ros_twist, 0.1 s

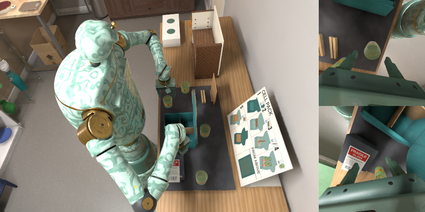R 325 -203 147, 4 -4 -100, 74 67 1, 78. L 265 193 121, 1 -1 -100, -100 0 -1, 78. Base. Camera 351 -621 1158, -10 57 -81, 99 1 -12

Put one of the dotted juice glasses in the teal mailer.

right_twist: {linear: {x: 0.132, y: -0.143, z: -0.023}, angular: {x: 0.12, y: -0.04, z: -1.00}}
right_gripper: {position: 0.078}
left_twist: {linear: {x: 0.000, y: 0.000, z: 0.000}, angular: {x: 0.00, y: 0.00, z: 0.00}}
left_gripper: {position: 0.078}
cmd_vel: {linear: {x: 0.000, y: 0.000}, angular: {z: 0.00}}
